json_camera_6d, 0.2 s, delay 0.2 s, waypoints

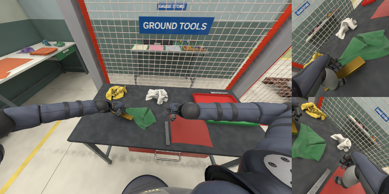R 158 123 615, 0 70 71, -13 -71 70, 30, tips 15 24 124, 21 69 125, 4 69 125, -13 70 122, -28 72 109. L -177 122 703, 0 70 71, -45 64 -63, 26, tips 16 -27 124, 21 -68 126, 4 -68 126, -12 -68 121, -28 -63 109. Base. Head -15 45. Camera 1480, 0 -71 -71
{"right": {"position": [0.158, 0.123, 0.615], "rotation": [-0.991, 0.093, -0.092, -0.131, -0.706, 0.696], "gripper": 0.030, "thumb": [0.015, 0.024, 0.124], "index": [0.021, 0.069, 0.125], "middle": [0.004, 0.069, 0.125], "ring": [-0.013, 0.070, 0.122], "little": [-0.028, 0.072, 0.109]}, "left": {"position": [-0.177, 0.122, 0.703], "rotation": [0.895, 0.315, -0.317, -0.447, 0.636, -0.629], "gripper": 0.026, "thumb": [0.016, -0.027, 0.124], "index": [0.021, -0.068, 0.126], "middle": [0.004, -0.068, 0.126], "ring": [-0.012, -0.068, 0.121], "little": [-0.028, -0.063, 0.109]}, "base": [0.000, 0.000, 0.000], "head": [-0.260, 0.786]}

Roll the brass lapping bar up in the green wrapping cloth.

{"right": {"position": [0.157, 0.124, 0.615], "rotation": [-0.992, 0.091, -0.091, -0.129, -0.706, 0.697], "gripper": 0.030, "thumb": [0.015, 0.024, 0.124], "index": [0.021, 0.070, 0.125], "middle": [0.004, 0.070, 0.125], "ring": [-0.013, 0.070, 0.122], "little": [-0.028, 0.072, 0.109]}, "left": {"position": [-0.260, 0.125, 0.695], "rotation": [0.897, 0.311, -0.314, -0.442, 0.639, -0.629], "gripper": 0.012, "thumb": [0.016, -0.061, 0.110], "index": [0.020, -0.048, 0.119], "middle": [0.005, -0.057, 0.122], "ring": [-0.013, -0.065, 0.121], "little": [-0.028, -0.063, 0.109]}, "base": [0.000, 0.000, 0.000], "head": [-0.259, 0.787]}
